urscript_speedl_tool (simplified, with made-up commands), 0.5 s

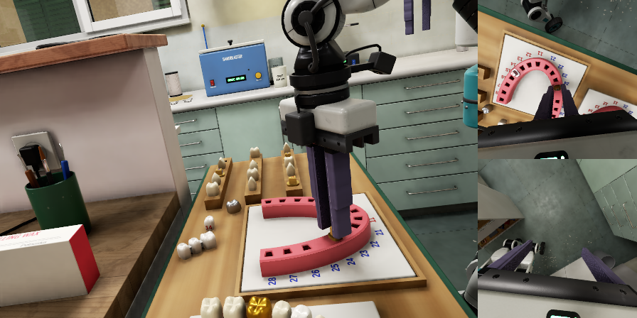R 608 60 1293, 0 100 0, 73 0 69, 128. L 87 248 426, 0 100 0, 42 0 -91, 20. Base. Camera 322, -5 31 95, 99 16 0

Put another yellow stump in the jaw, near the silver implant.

right: speedl(in_tool([0.000, 0.000, 0.000, 0.00, 0.00, 0.00]), a=5)
right: rq_move(0)
left: speedl(in_tool([0.042, -0.127, -0.065, 0.00, -0.01, -0.56]), a=5)
left: rq_move(195)
set_base([0.000, 0.000, 0.000])
